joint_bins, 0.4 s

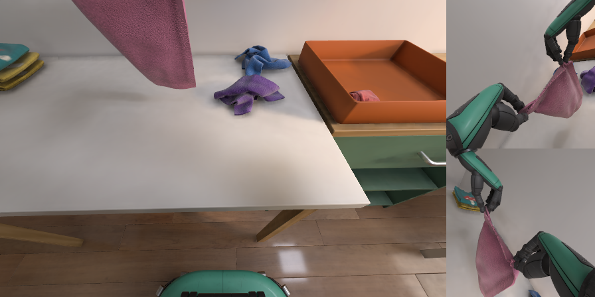R joints 135 19 -76 85 78 -67 39, 605 98 1082, 27 19 -94, 77 55 33, 0, tips 15 40 125, 22 51 126, 5 52 126, -12 51 120, -28 49 109. L joints 104 62 -34 96 86 -82 5, 603 287 1080, 31 -16 -94, -84 42 -35, 0, tips 17 -39 125, 21 -54 127, 8 -53 127, -13 -48 122, -27 -49 109. Torso joints 82. Base. Head 0 32. Camera 245 0 1089, 60 0 -80, 0 -100 0

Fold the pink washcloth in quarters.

125 107 125 82 134 141 98 0 128 128 128 128 128 128 128 128 128 128 128 128 128 128 128 141 106 115 90 111 130 113 0 128 128 128 128 128 128 128 128 128 128 128 128 128 128 128 127 128 128 128 128 128
